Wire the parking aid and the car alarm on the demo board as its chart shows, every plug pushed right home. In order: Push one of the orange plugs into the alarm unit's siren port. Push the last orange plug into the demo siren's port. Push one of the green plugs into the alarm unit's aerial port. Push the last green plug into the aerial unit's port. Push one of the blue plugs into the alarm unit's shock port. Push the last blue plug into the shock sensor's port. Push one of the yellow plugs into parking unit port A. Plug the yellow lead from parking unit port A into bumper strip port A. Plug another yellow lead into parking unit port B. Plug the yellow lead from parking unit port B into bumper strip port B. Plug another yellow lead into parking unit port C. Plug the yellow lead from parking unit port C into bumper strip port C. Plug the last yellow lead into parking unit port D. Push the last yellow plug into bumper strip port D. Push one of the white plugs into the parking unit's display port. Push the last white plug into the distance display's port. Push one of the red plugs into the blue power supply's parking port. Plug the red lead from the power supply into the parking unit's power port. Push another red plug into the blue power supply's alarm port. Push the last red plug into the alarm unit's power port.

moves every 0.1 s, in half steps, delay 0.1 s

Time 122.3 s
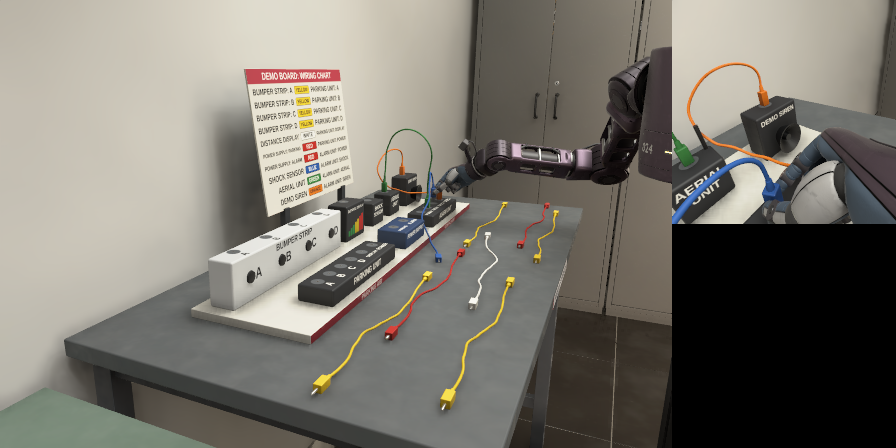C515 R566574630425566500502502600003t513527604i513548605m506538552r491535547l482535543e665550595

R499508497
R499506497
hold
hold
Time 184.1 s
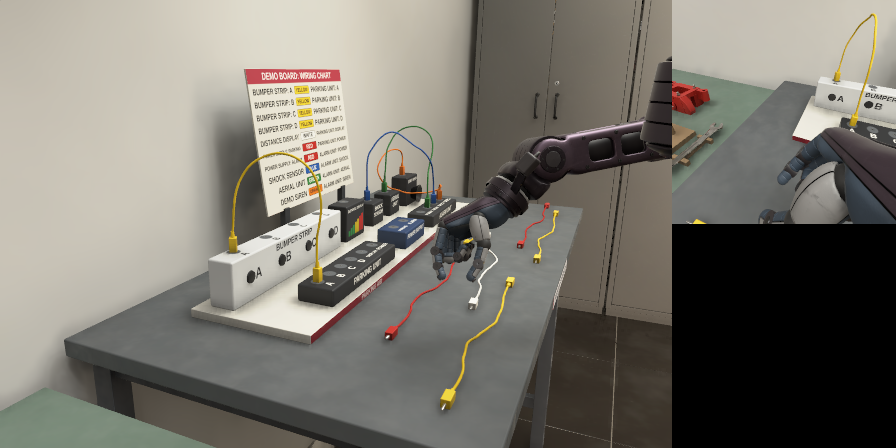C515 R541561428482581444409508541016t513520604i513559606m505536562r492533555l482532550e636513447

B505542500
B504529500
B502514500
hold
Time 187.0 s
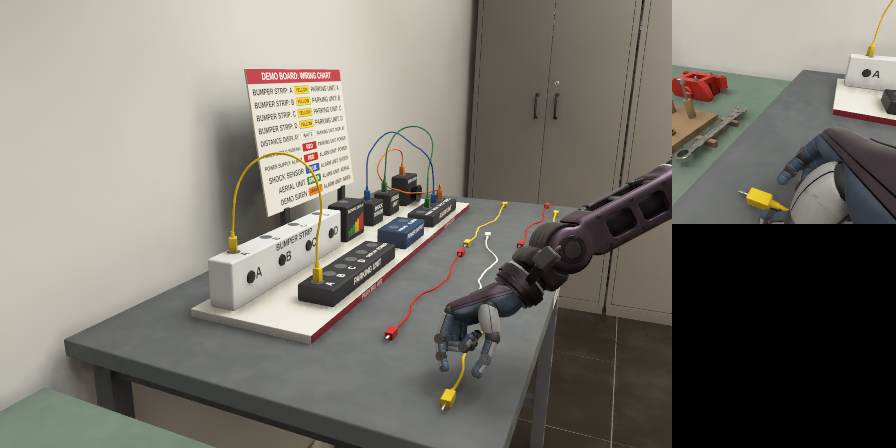C515 R538585409475579444410502543016t513520604i513559606m505536562r492533555l482532550e630519430

R476530482e488558486
R487528494503502499500e508572463
R495522496500500500500e519584441
R500512494e513560454
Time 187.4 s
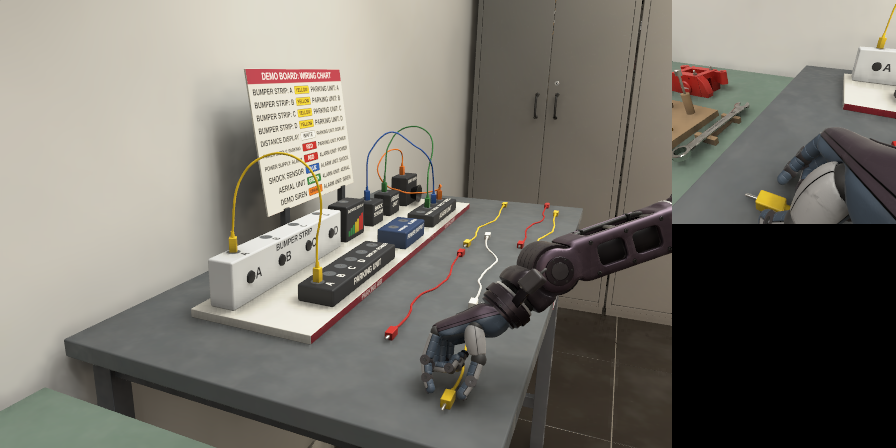C515 R534591407475579444410502544016t513520604i513559606m505536562r492533555l482532550e629533425

hold
hold
hold
Rt500504501i500494500
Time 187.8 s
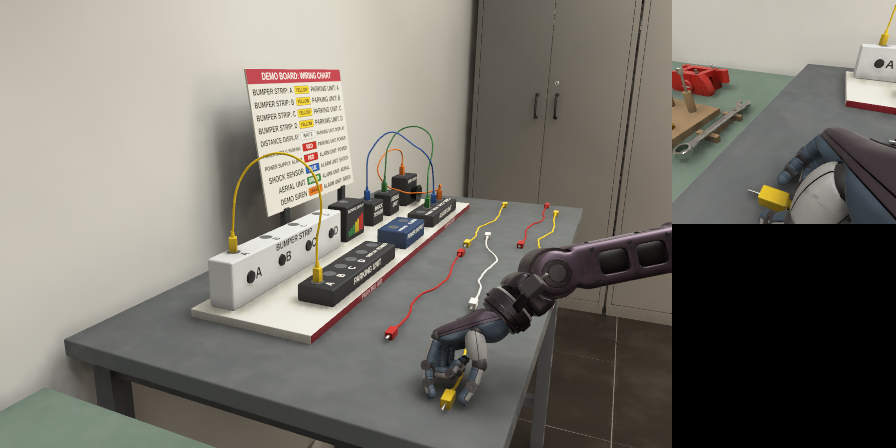C515 R534592406475579444410502543015t513520604i513559606m505536562r492533555l482532550e631541419

R499500497t500504500
Rt500505500i500494500
Rt500505500i501493500
Ri501494500
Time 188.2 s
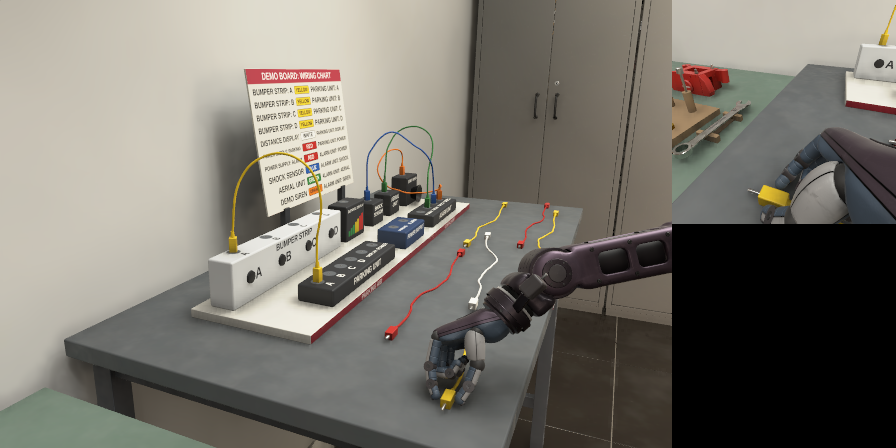C515 R534592406475579444410502543009t513523605i513554606m505536562r492533556l482532550e631541419

Rt500504500i501493500
Rt500501499i500497499
Rt500506498i501493497r500500499
Rt501511497i502490496m500500498r500500498l500500498
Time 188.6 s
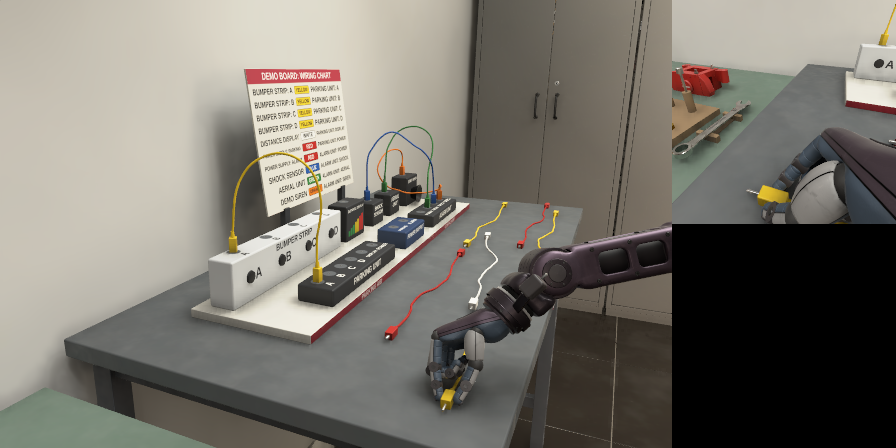C515 R534592406475579444410502543004t513526605i514549606m505536562r492533555l482532550e631541419

Rt501514496i502488496m500500497r500500497
Rl501500498
Ri501488495m500500497r500500498l501501498
Rr500500498
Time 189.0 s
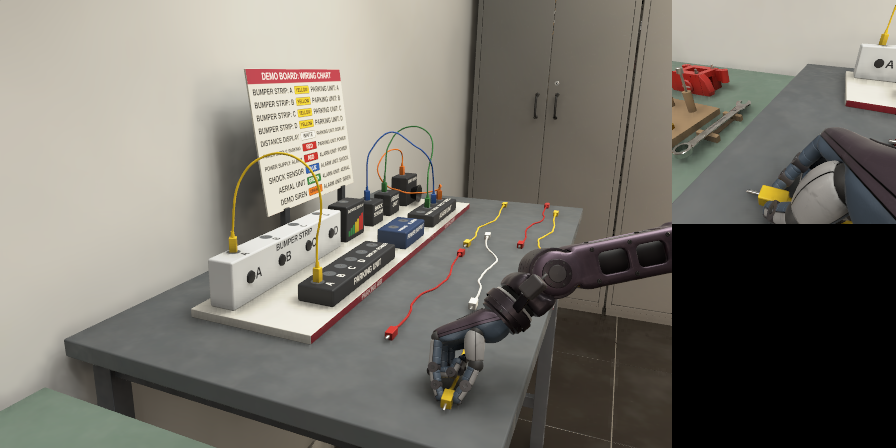C515 R534592406475579444410502543002t513527604i514548606m505536559r492533553l483532548e631541419

Rm500500497r500500498l500500498
hold
R499496497t502512496m500500497r500500498l500500498
R497478497503500499500e500484513
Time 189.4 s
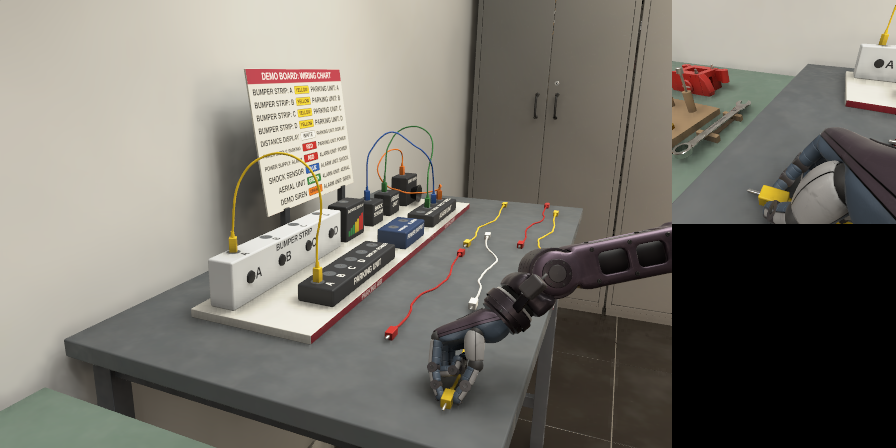C515 R534592406475579444410502543002t513527604i513548605m505537556r492533550l483533545e631541419

R496454499505500497500e498464525
R494428500515500492500m500501498r499501498l500501499e495448534
R494414504528500486500e485430546
R488416523535498484500e469418555
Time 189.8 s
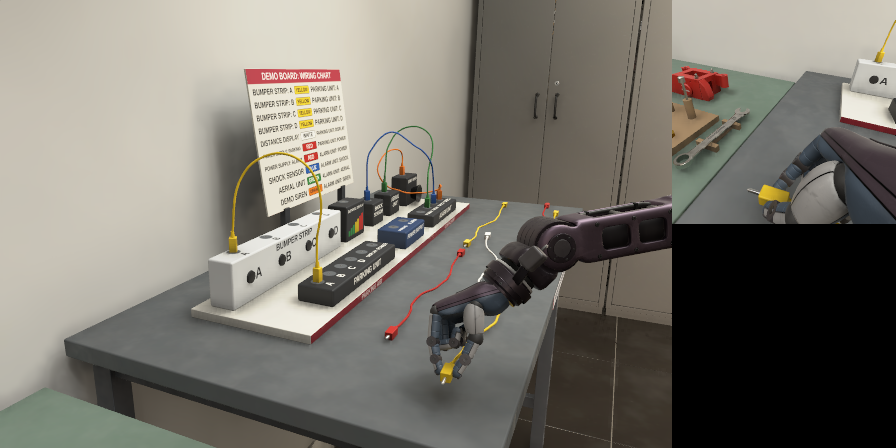C515 R534583407477582448410502543002t513527604i513548605m505537554r492534549l482533544e631534423

R483426541534498486500e462422551
R481448544527498488500e467448536
R484468541523500488500r500501499l500501499e474472523
R487478540520500490500
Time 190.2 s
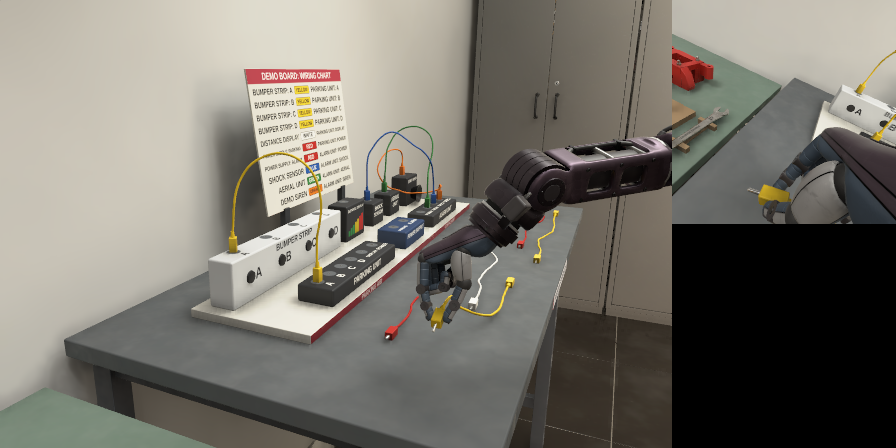C515 R532568416487594469410502543003t513527604i513548605m505538553r491534548l482534544e625520433

R486480542520502490500
R482478555527500488500
R476476572532500485500e462478521
R475476582535500484500e458478520
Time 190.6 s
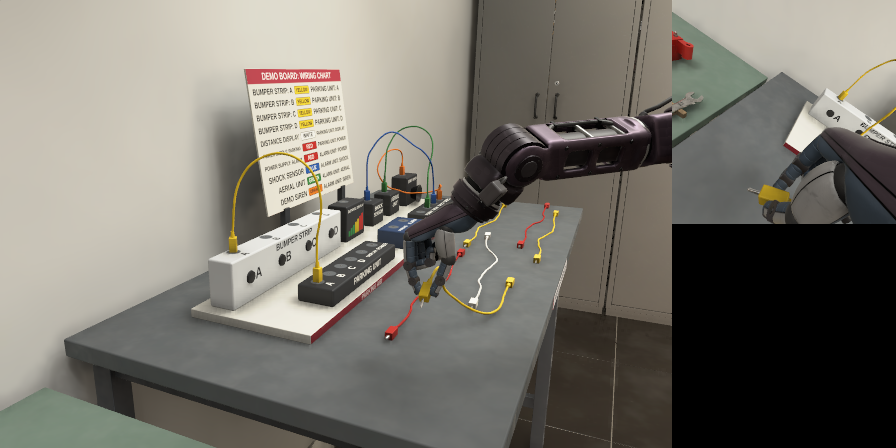C515 R529563427495599486410502544003t513527604i513548605m505538553r492535547l482535543e619515436

R475474584537500483500e454482519
R473476582537500483500
R469478581537500483500
R465482581537500483500
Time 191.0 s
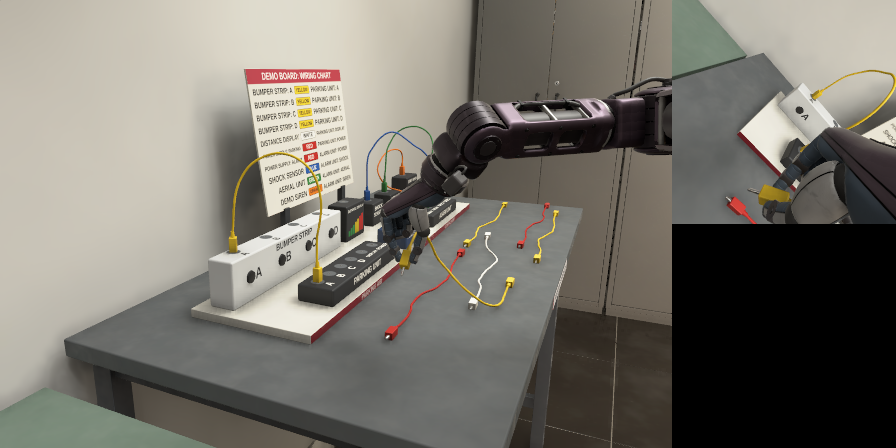C515 R524558446507599511410502544003t513527604i513548605m505538553r492535547l482535543e610511440

R459486581539500483500
R453492579539500483500
R448498576539498483500
R443504572537498483500
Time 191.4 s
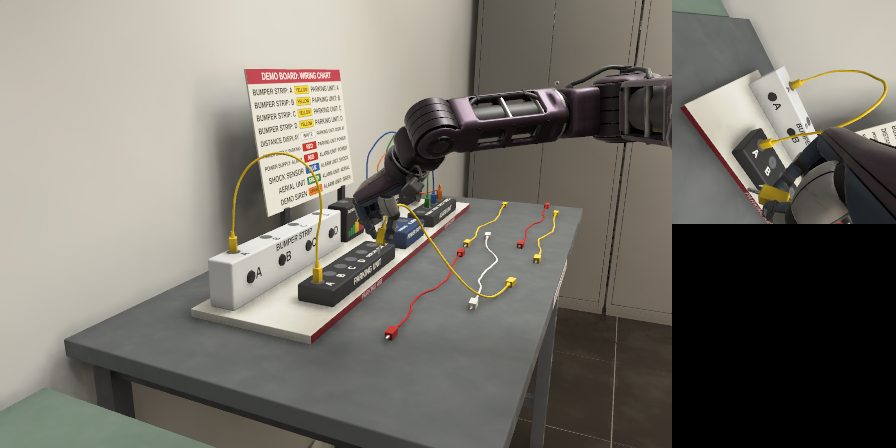C515 R516556464519591536410501544003t513527604i513548605m505538553r492535547l482535543e597507443

R439508571537500483500
R436514567539500483500
R437522564539498483500
R443536557538498485500
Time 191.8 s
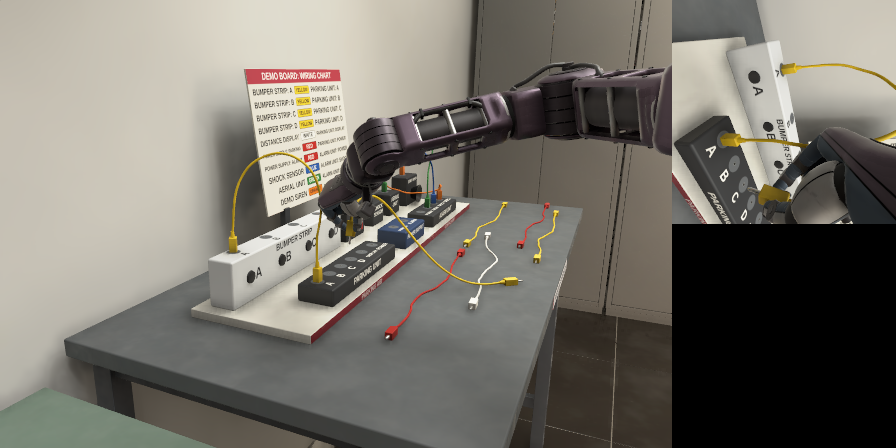C515 R503558479530576558410501545003t513527604i513548605m505538553r492535547l482535543e579506444

R455548546534498486500
R472552529524498491500
R485548514512498496500
R496530505e473504491
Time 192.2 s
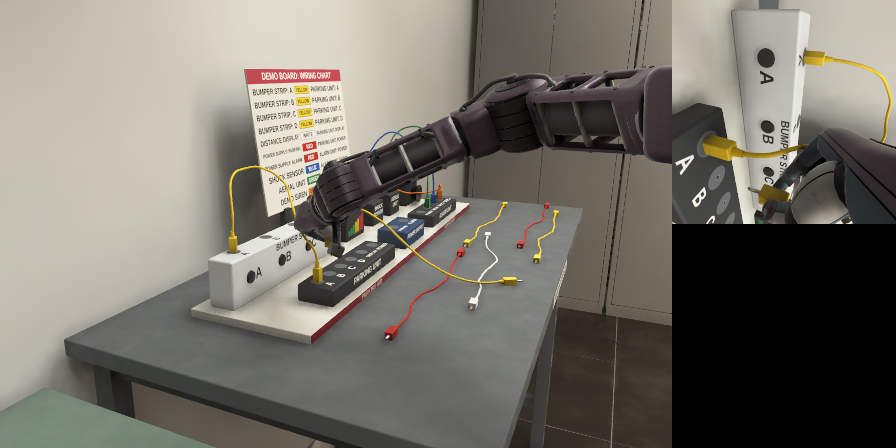C515 R495567488536560571410500544003t513527604i513548605m505538553r492535547l482535543e562509440

R500510500502500501500e487500496
hold
hold
hold
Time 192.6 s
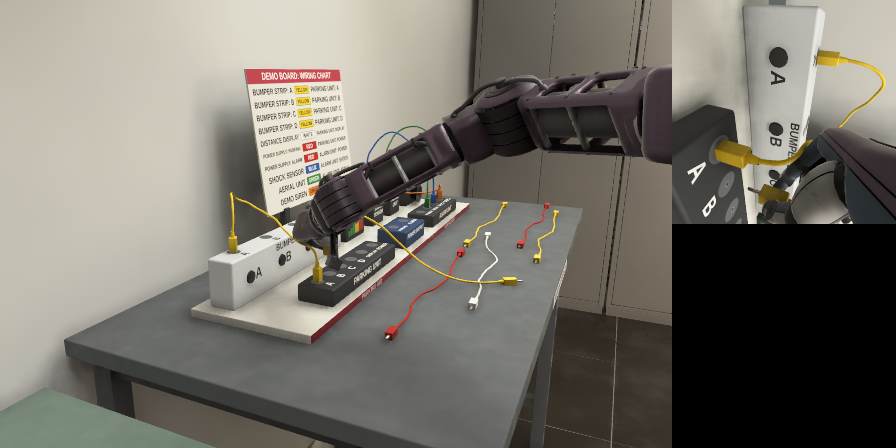C515 R495569489536560572410500544003t513527604i513548605m505538553r492535547l482535543e559510438

hold
hold
R505498497
hold
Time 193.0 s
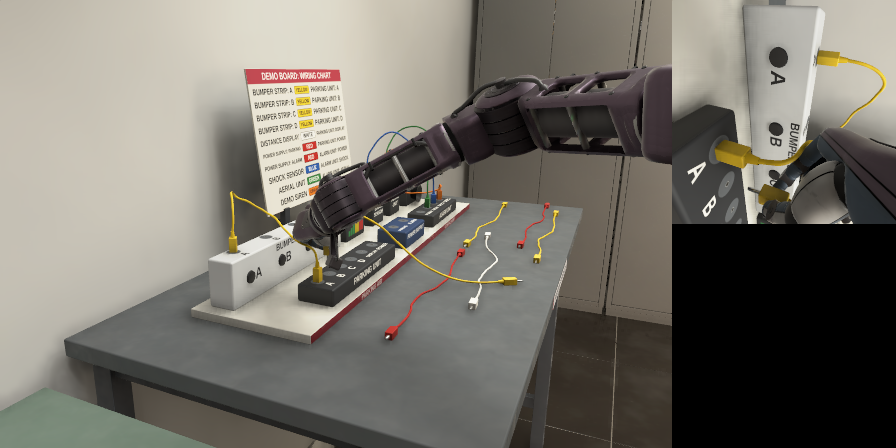C515 R495569489536560572410500544003t513527604i513548605m505538553r492535547l482535543e559510438

hold
hold
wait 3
R501502498
R501508496502500501500
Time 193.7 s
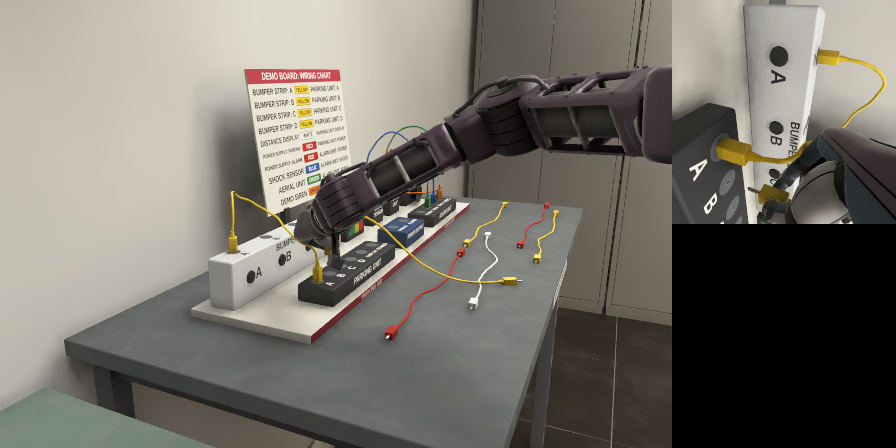C515 R495569489535560572410500544003t513527604i513548605m505538553r492535547l482535543e560509439

R501510496
R501510496502500501500
R501510496
R501510496
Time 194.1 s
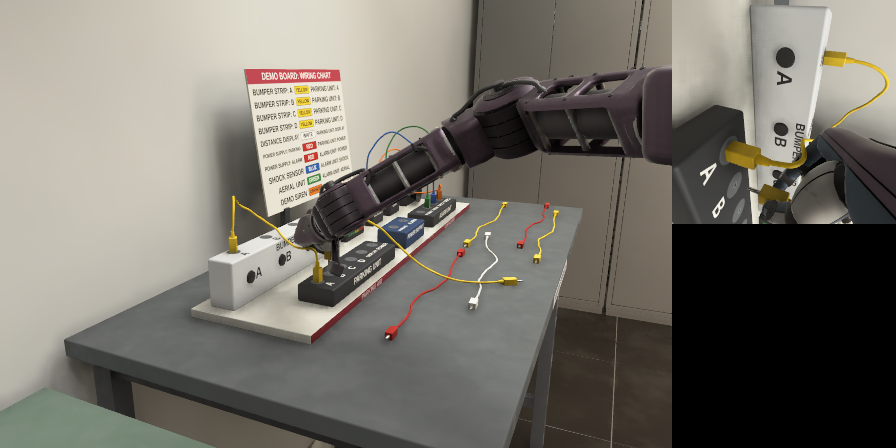C515 R495571488535559573410499544003t513527604i513548605m505538553r492535547l482535543e559510438

R501510498
R503510499
R503510499
R501508496
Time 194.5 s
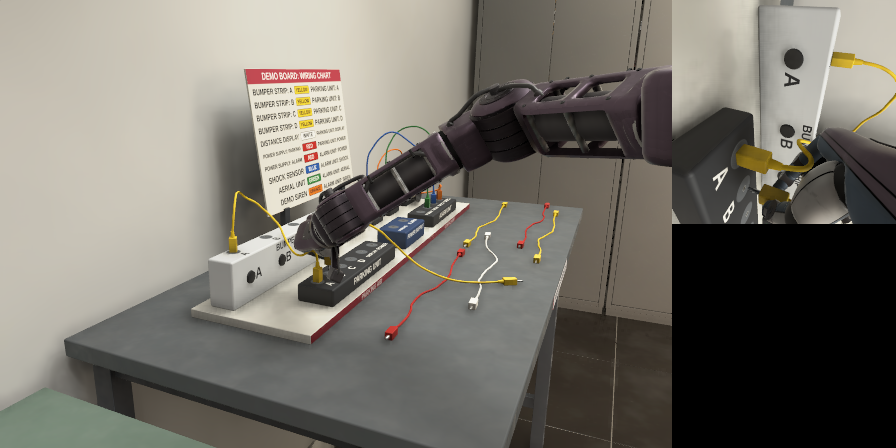C515 R495574488535559573410499544003t513527604i513548605m505538553r492535547l482535543e558511438

R501508496
R501506498
R501504498
hold
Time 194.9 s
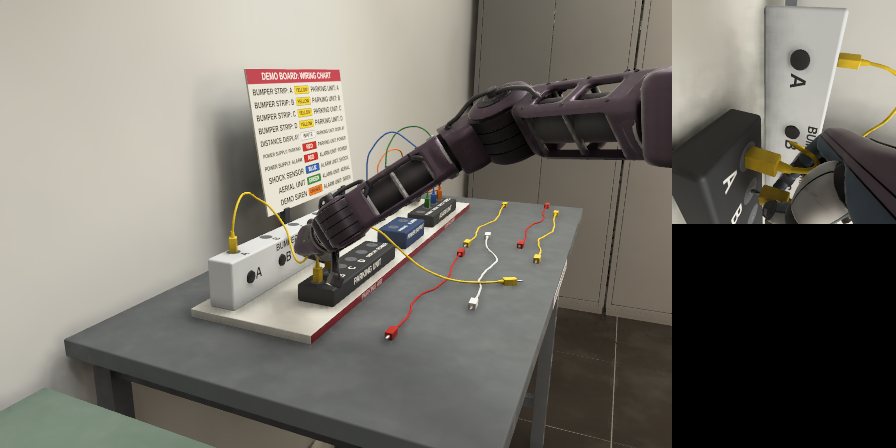C515 R495576488535559573410499544003t513527604i513548605m505538553r492535547l482535543e557512437

hold
hold
R503500499
R504500499t502520493i504480491r500501501l500500501
R506502500t503530486i506470483m500500501
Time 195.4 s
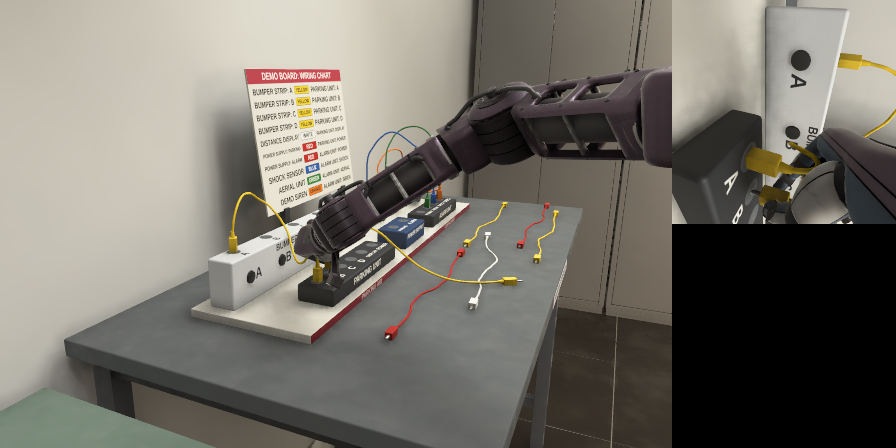C515 R495576488535559573410499544003t513527604i513548605m505538553r492535547l482535543e557512437

R507506498t504531484i507469481r500501500
R508508496t504531484i507468481m501500500
R507508498m500500499l500500499
R507510498t504531484
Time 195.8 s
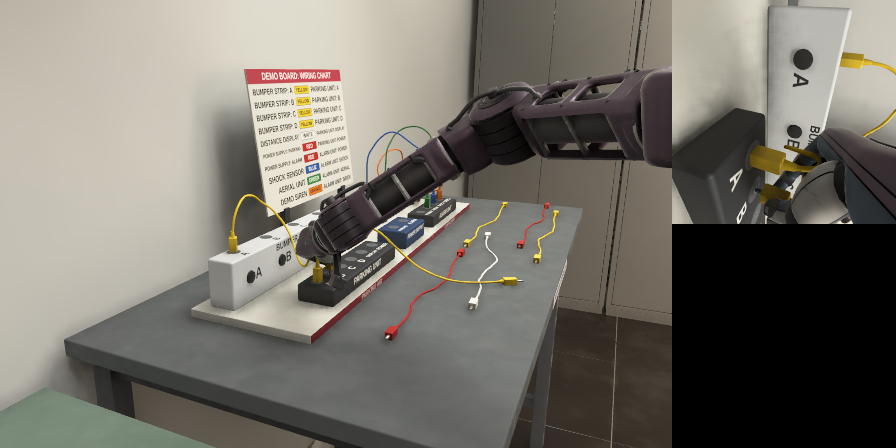C515 R496576488535559573410499544001t513529604i513548605m505538554r492536548l481535544e557512438

R507512498i507466480
R507516498
R504518499
R504520499
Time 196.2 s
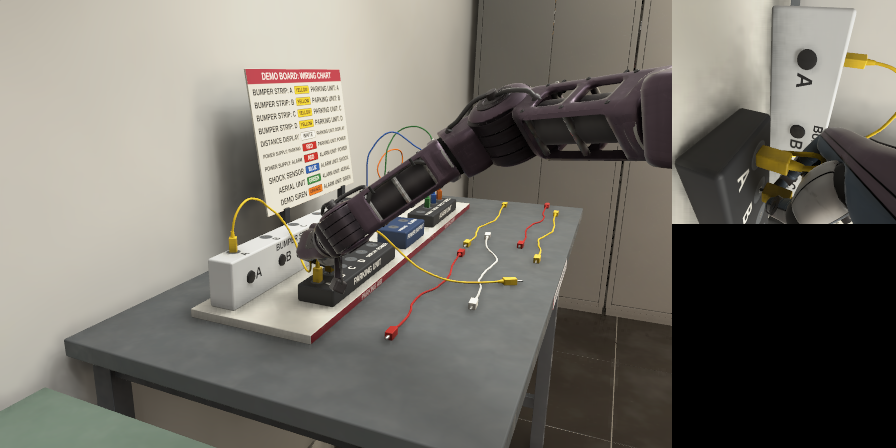C515 R496578488535559573410498544000t512531603i513550606m505538553r492536547l481535543e557513437

R504520499
hold
hold
hold
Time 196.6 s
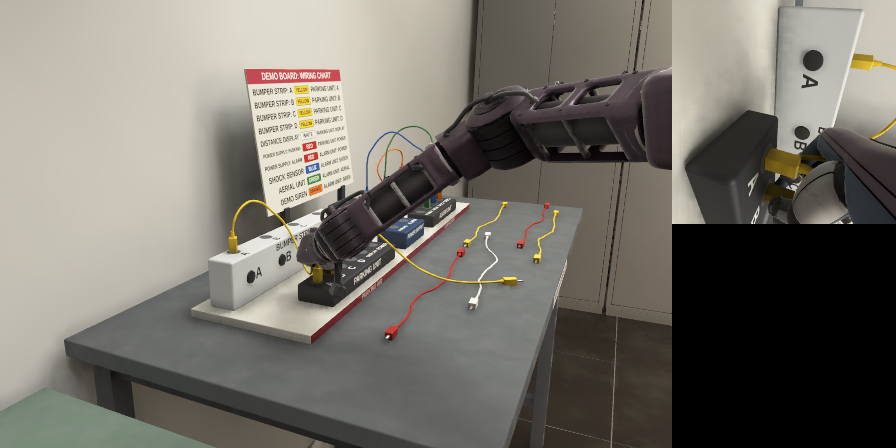C515 R496579488535559573410498544000t510532603i513551606m505538553r492536547l481535543e556514437

R500504500t506526487i507466482l500500501
R496498501500500500500t504512495i503482492m500499504r500499503l500500502
R496498501t503494500i501501498m500499508r500497505l501498505
R496498501t502489501i500509499m500499505r500499504l501498505
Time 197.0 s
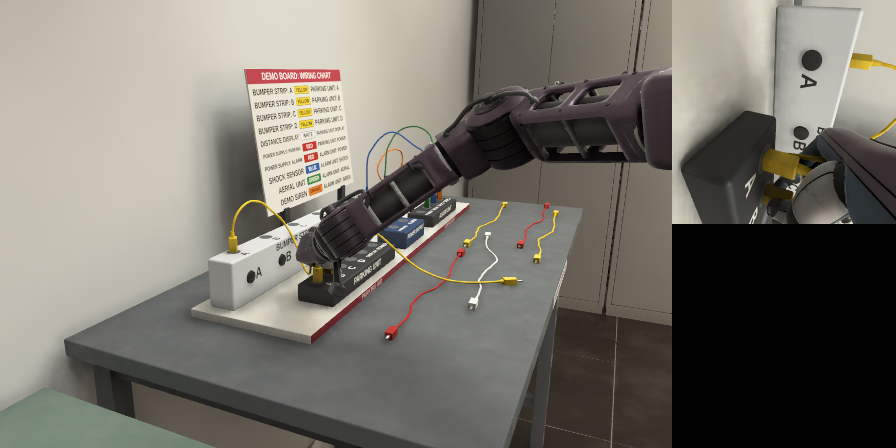C515 R496579488535559573410498544001t511529603i513549606m505537555r492535549l481535544e556514437

Rt502489501i499511500m500500502r500500502l500499503
R497496495m500500502r500500502l500500501
R495482484t500498500i499503500l500500501
R490464473r500500502
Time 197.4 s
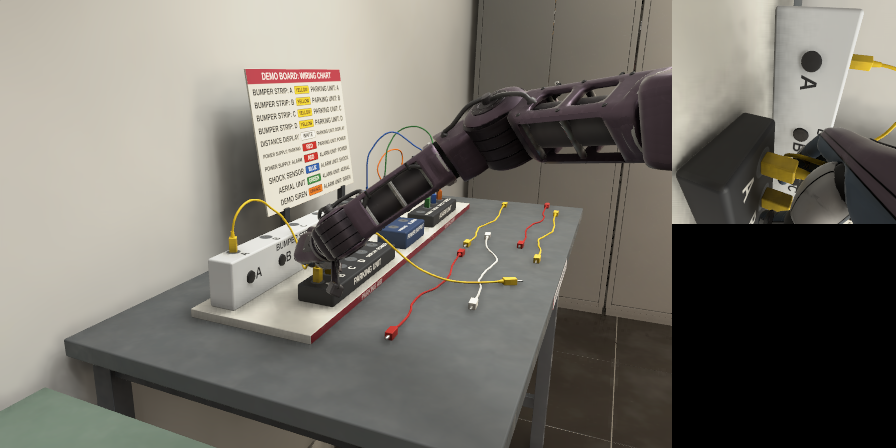C515 R495579488535559573410498544017t513518604i512560605m505536560r492534553l482533548e556514437

R488440467500504500500t500501500i500499500m500500502r500500502l501500501
R495424469499510502500l501500501
R533434488497520503500
R575456508494526504500
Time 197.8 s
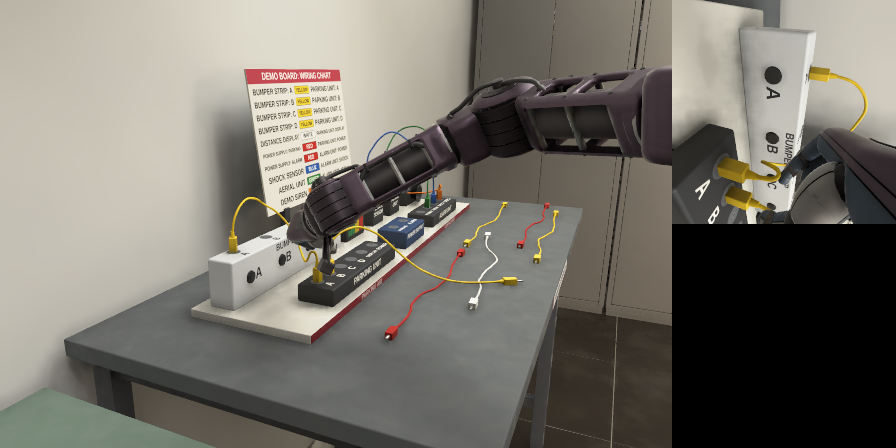C515 R494566482537560571412497548016t513519604i512560605m505536562r492534555l482533550e558510438

R599480524491526508500
R606496530486522510500
R606504530486522510500
R606506530489524509500
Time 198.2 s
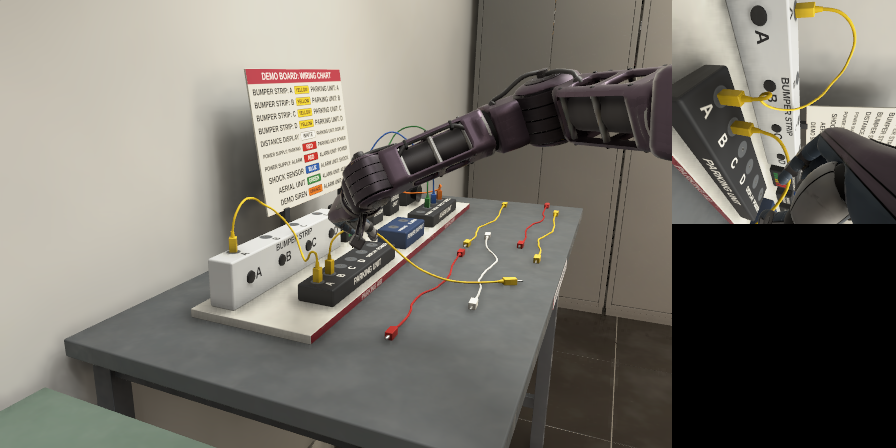C515 R511563486544566561421497561016t513519604i512560605m505536562r492534555l482533550e573507443

R603508532492526506500e570498504
R603508532494530504500e563504500
R603508532494534504500
R598508530495534503500
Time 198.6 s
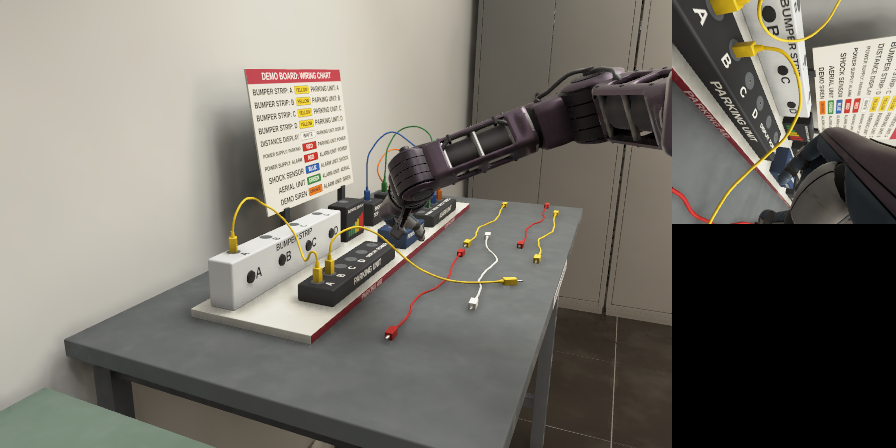C515 R536565493552573546436497577016t513519604i512560605m505536562r492534555l482533550e588507444

R582506525498530499500
R561504518501524496500
R550504514501522496500e502488501
R554504515501522496500
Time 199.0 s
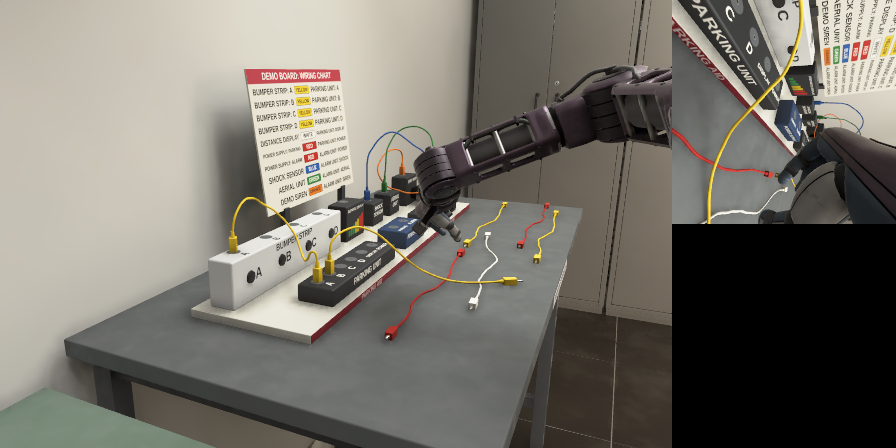C515 R552567498560573533453498588016t513519604i512560605m505536562r492534555l482533550e596506444

R571506521498526499500
R590510527497530503500
R599518530496530507500
R596528529494528506500
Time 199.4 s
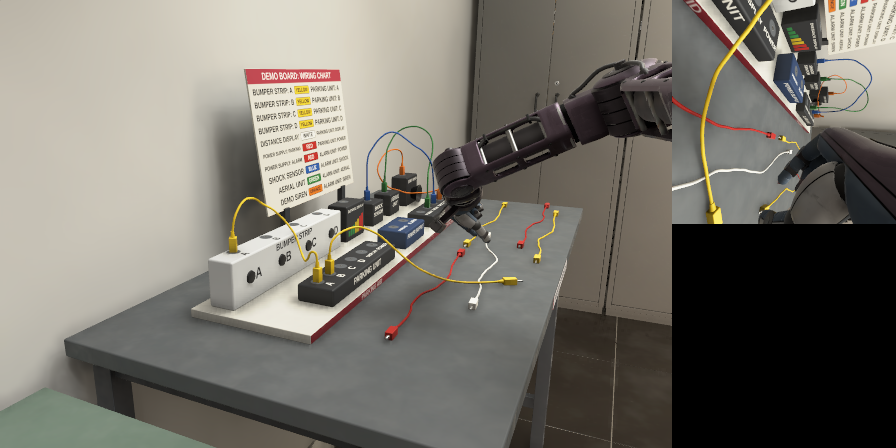C515 R568569503564574520471500596016t513519604i512560605m505536562r492534555l482533550e600504443

R571544521494526504500
R540556513497522503500
R515556505499514502500
R504544501
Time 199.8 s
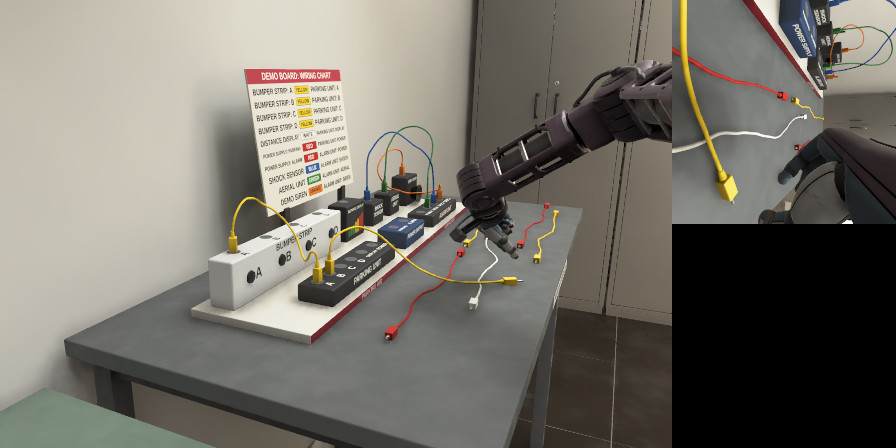C515 R581579507564576506488502599016t513519604i512560605m505536562r492534555l482533550e600505443

R499524497
Re474484502
hold
hold
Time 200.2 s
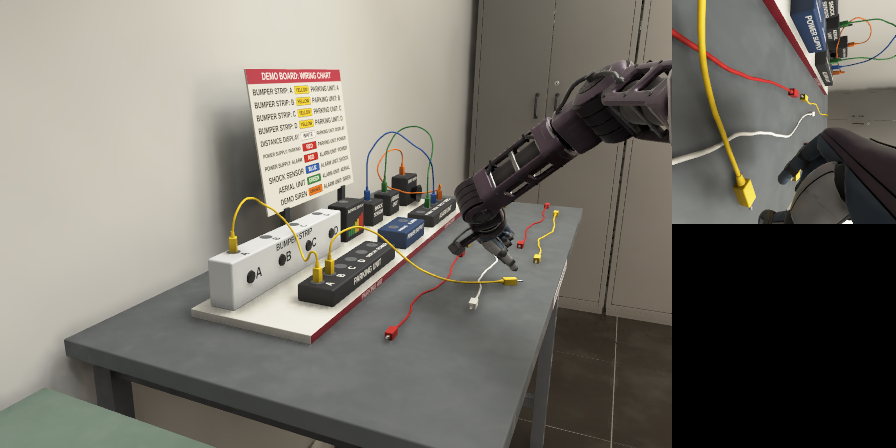C515 R581584507564576506489502599016t513519604i512560605m505536562r492534555l482533550e594506444

hold
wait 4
R497500497
hold
hold
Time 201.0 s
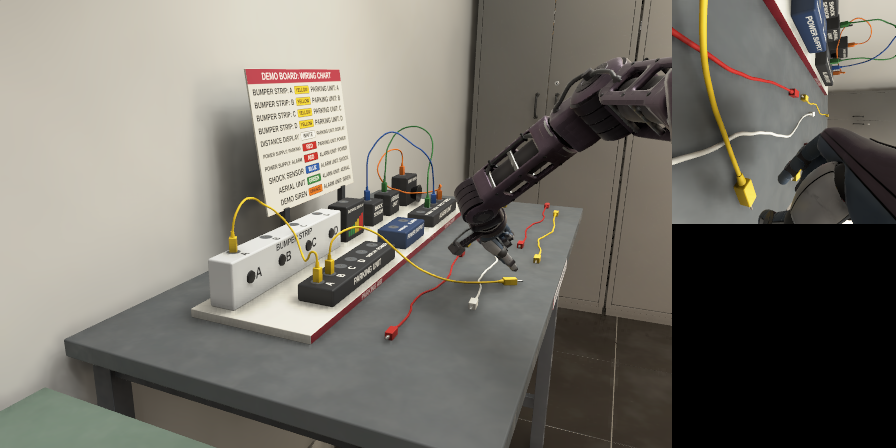C515 R581584507564577506489502599016t513519604i512560605m505536562r492534555l482533550e593505444

hold
R501518496500504500500
R503536499500508500500
R500536500
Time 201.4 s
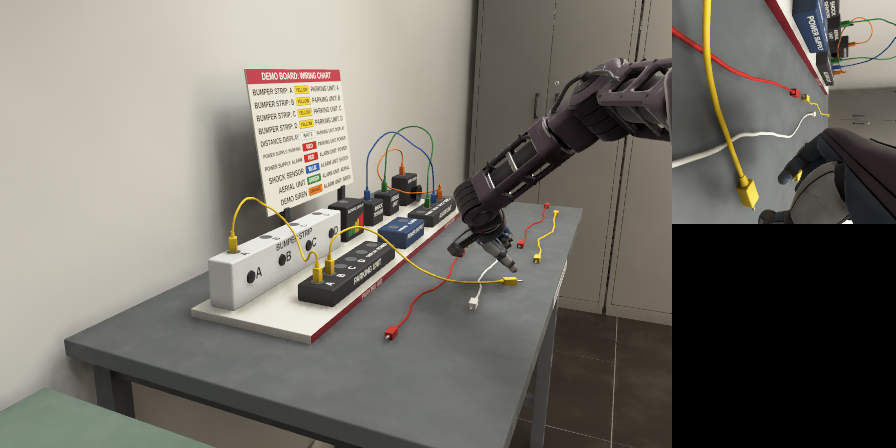C515 R581585506564577505490502599016t513519604i512560605m505536562r492534555l482533550e591505444

R498526499
R501514496
hold
hold
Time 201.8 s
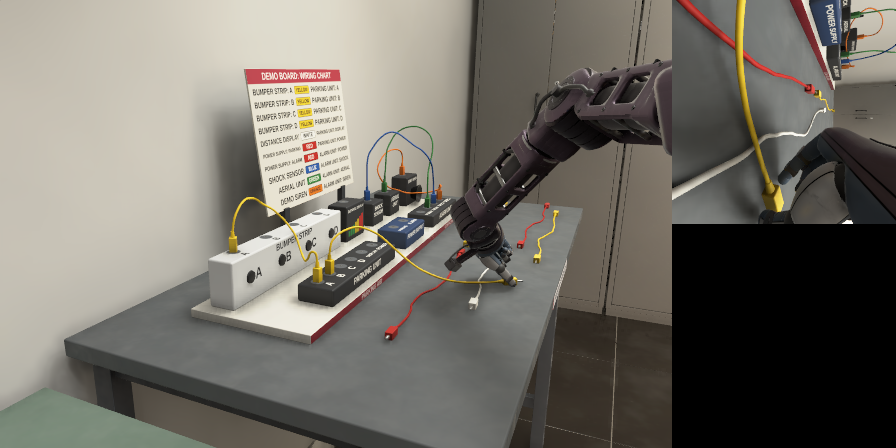C515 R581591507564576503492502600016t513519604i512560605m505536562r492534555l482533550e584508444

hold
R499498497
Rt500504500i500495500
hold
Rt500504500i500495500
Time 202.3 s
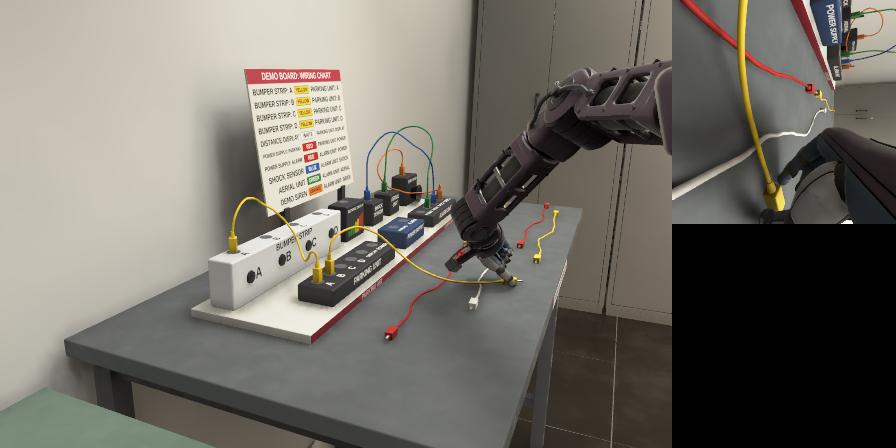C515 R581592507564577503492502600014t513520604i512559605m505536562r492534555l482533550e584508444

Rt500504500i501494500
Ri501495500
Rt500503500i501494500
Rt500504500i501494500
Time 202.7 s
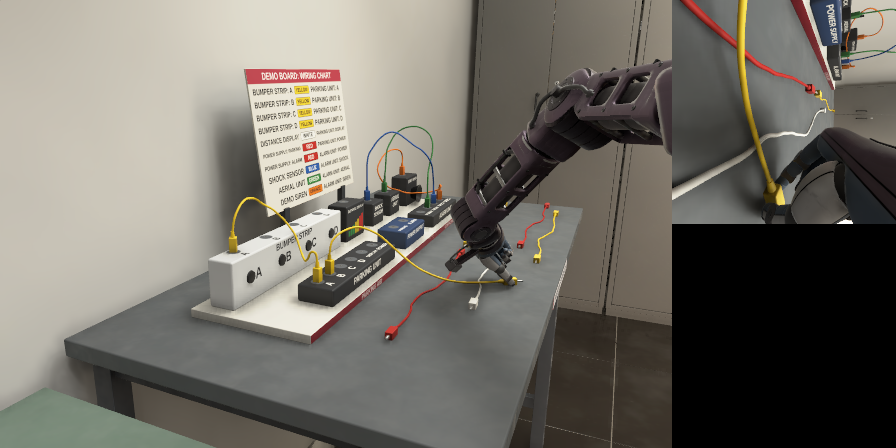C515 R581592507564577503492502600006t513525604i513552606m505536562r492534555l482533550e584508444

Rt500504500i501494500
Rt500503499i500496498
Rt501507497i501492496m500500498r500500499l500500499
Rt501510496i502490495m500500497r500500497l500500498
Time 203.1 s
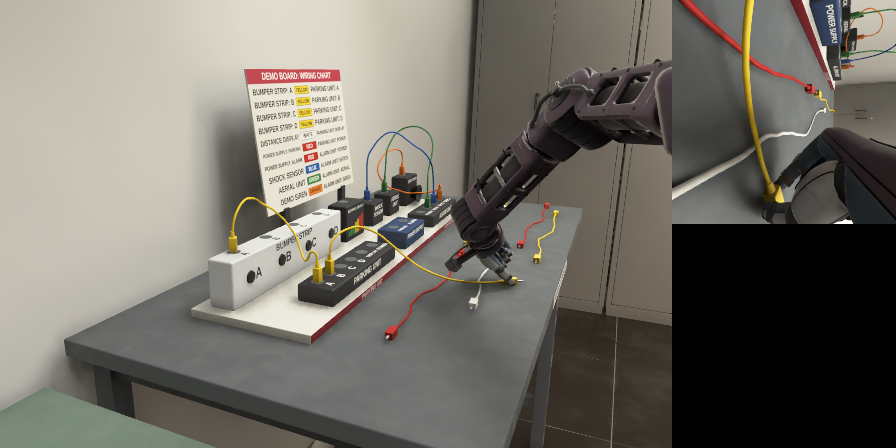C515 R581592507564577503492502600004t513526605i513548606m505536562r492534555l482533550e584508444

Rt501506498i501494498
Rt500505499i500496499m500500497r500500498l500500498
Rr500500498l500500498
Rm500500497
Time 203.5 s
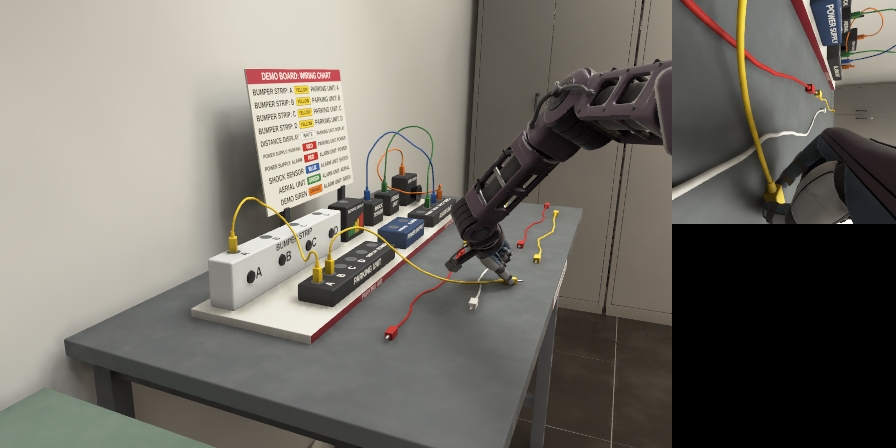C515 R581592507564577503492502600003t513527604i513549605m505537559r492534552l482533547e584508444

Rr500501498l500501499
hold
R499494497t501506499i501493498
R499476497t502509497i502490496m500501498r500501499l500501499
R497452495497498501500t502510497m500500498r500501498l500501498
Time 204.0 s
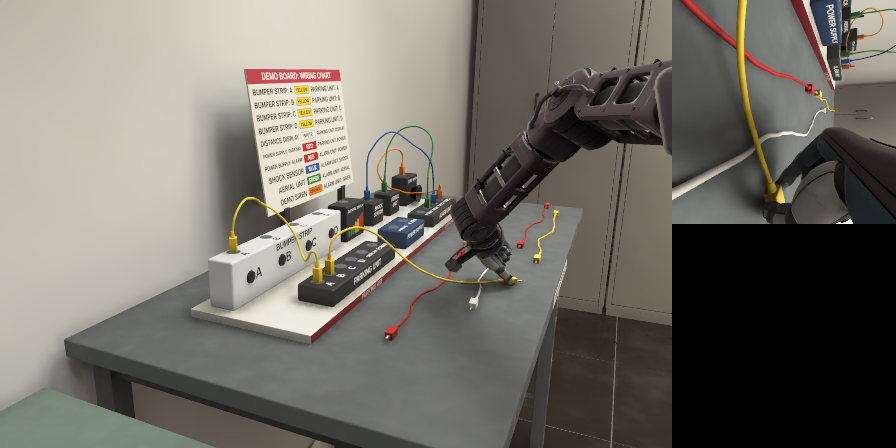C515 R581592507564577503492502600003t513527604i513549605m505537557r492535550l482534546e585508444

R497424491492496510500t501511497i502490497m500500498
R493406483488492517500t501513496i502488496m500501498r499501498
R478408459487488521500t501515495i502485494l500500499e580454486
R459422434487486521500t501517494i502482492e564454483
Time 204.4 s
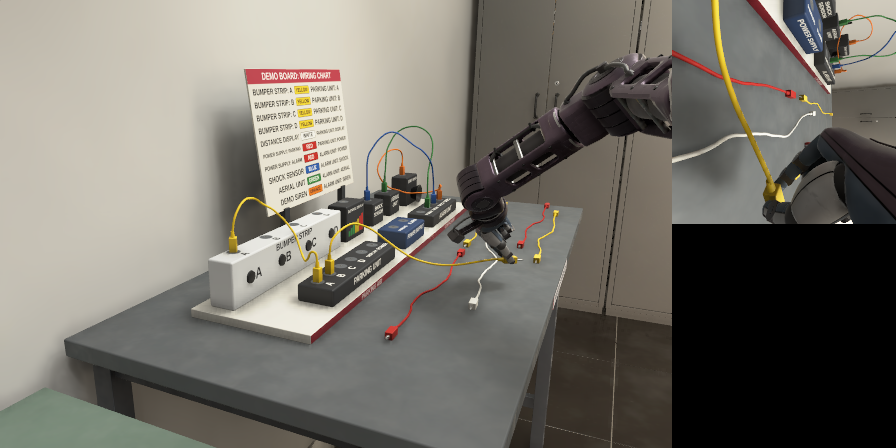C515 R580578505559581501489507599003t513528604i514548606m505537554r492536548l482535544e599502443

R444442414487486521500t502519493i503480491e543454485
R438460406484486522500t503521491i502478489e528454486
R437472402482488522500t506522491i500478488e514460490
R437476402482488522500i502478489e505464491
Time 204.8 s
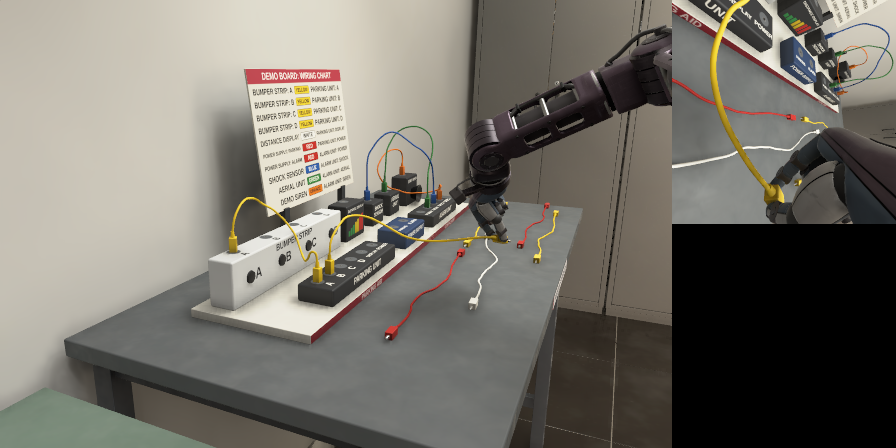C515 R570565490546589499477513597001t510528604i516547605m505538553r491536547l481535543e610492440

R436478399484488522500e507472492
R436478399484488522500e508488494
R434478399482488522500e505492497
R436478401482488522500e496488499
